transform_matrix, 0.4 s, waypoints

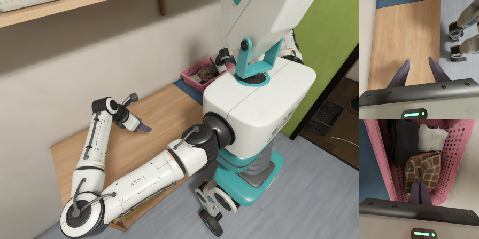R 569 -429 68, 52 -24 -82, 82 -14 56, 3. L 390 270 201, 18 -43 -89, -98 -10 -15, 61. Base. Camera -118 419 773, 54 -38 -75, -66 -75 -9
right matrix: 0.249 0.819 0.517 0.569 0.961 -0.141 -0.240 -0.429 -0.124 0.556 -0.822 0.068; gripper: 0.003
left matrix: 0.026 -0.983 0.183 0.390 -0.899 -0.103 -0.425 0.270 0.437 -0.153 -0.886 0.201; gripper: 0.061
base: 0.000 0.000 0.000

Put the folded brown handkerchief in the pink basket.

right matrix: 0.249 0.820 0.516 0.569 0.961 -0.141 -0.239 -0.429 -0.124 0.555 -0.822 0.068; gripper: 0.012
